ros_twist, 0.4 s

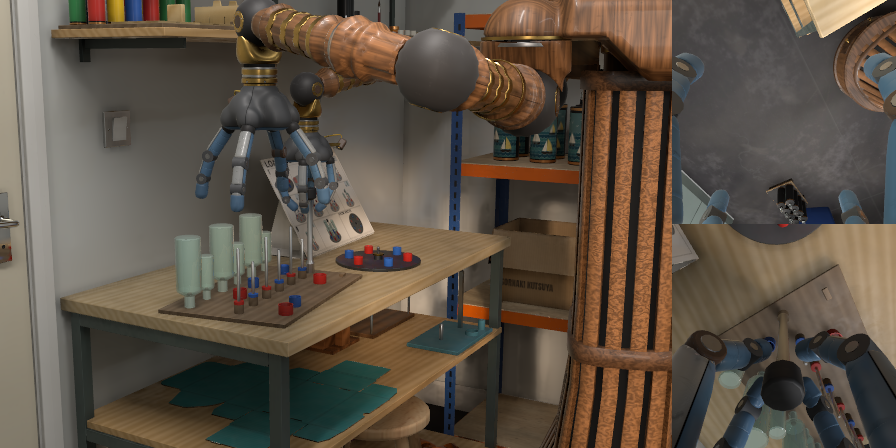R 632 -216 1004, 0 0 -100, -15 99 0, 42, tips 0 -31 179, 29 0 180, 0 31 179, -31 0 179. L 502 446 1135, 0 0 -100, 0 -100 0, 195, tips 0 110 179, 110 0 179, 0 -110 179, -110 0 179. Base. Camera -25 1847 1357, 27 -95 -18, -96 -27 0

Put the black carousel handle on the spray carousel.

right_twist: {linear: {x: -0.009, y: -0.014, z: -0.001}, angular: {x: 0.00, y: 0.00, z: 0.00}}
right_gripper: {position: 0.026}
right_thumb: {thumb_x: 0.000, thumb_y: 0.016, thumb_z: 0.000}
right_index: {index_x: -0.020, index_y: 0.000, index_z: -0.002}
right_middle: {middle_x: 0.000, middle_y: -0.017, middle_z: 0.001}
right_ring: {ring_x: 0.017, ring_y: 0.000, ring_z: 0.001}
left_twist: {linear: {x: 0.000, y: 0.000, z: 0.000}, angular: {x: 0.00, y: 0.00, z: 0.00}}
left_gripper: {position: 0.195}
left_thumb: {thumb_x: 0.000, thumb_y: 0.000, thumb_z: 0.000}
left_index: {index_x: 0.000, index_y: 0.000, index_z: 0.000}
left_middle: {middle_x: 0.000, middle_y: 0.000, middle_z: 0.000}
left_ring: {ring_x: 0.000, ring_y: 0.000, ring_z: 0.000}
cmd_vel: {linear: {x: 0.000, y: 0.000}, angular: {z: 0.000}}
